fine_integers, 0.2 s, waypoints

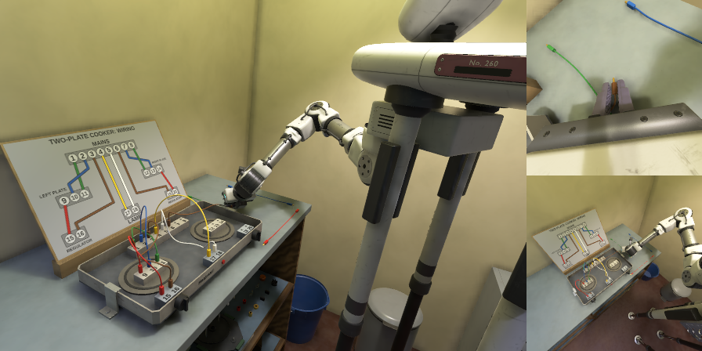R 700 208 16, 71 -7 -70, -10 -99 0, 14. Base. Camera -227 710 539, 77 -53 -35, -54 -84 9
70000,20783,1555,28601,-1454,11931,1361,0,0,0

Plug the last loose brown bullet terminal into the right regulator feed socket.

70179,20884,1353,28645,-1402,11926,31,1,9,2
